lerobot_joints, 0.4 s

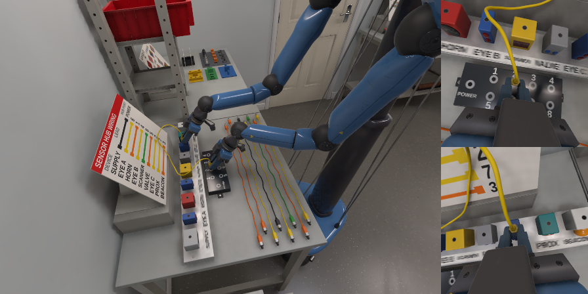R joints -7 22 70 -5 -57 8, 696 -158 104, 58 0 -81, 0 -100 0, 16. L joints -30 12 76 -20 -59 36, 581 3 59, 58 1 -81, 0 -100 -1, 16. Torso joints 817. Base. Camera 598 640 814, -7 -70 -71, -98 17 -7
{"right_j1.pos": -6.8, "right_j2.pos": 22.4, "right_j3.pos": 69.8, "right_j4.pos": -5.0, "right_j5.pos": -56.9, "right_j6.pos": 8.2, "right_grip.pos": 17, "left_j1.pos": -29.9, "left_j2.pos": 12.3, "left_j3.pos": 76.4, "left_j4.pos": -20.1, "left_j5.pos": -58.9, "left_j6.pos": 35.8, "left_grip.pos": 17, "t1.pos": 816.9, "forward.pos": 0.0, "left.pos": 0.0, "turn_left.pos": 0.0}

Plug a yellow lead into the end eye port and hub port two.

{"right_j1.pos": -6.7, "right_j2.pos": 23.4, "right_j3.pos": 65.1, "right_j4.pos": -4.9, "right_j5.pos": -53.8, "right_j6.pos": 8.3, "right_grip.pos": 0, "left_j1.pos": -29.6, "left_j2.pos": 13.5, "left_j3.pos": 72.0, "left_j4.pos": -19.8, "left_j5.pos": -56.3, "left_j6.pos": 36.5, "left_grip.pos": 0, "t1.pos": 816.0, "forward.pos": 0.0, "left.pos": 0.0, "turn_left.pos": 0.0}
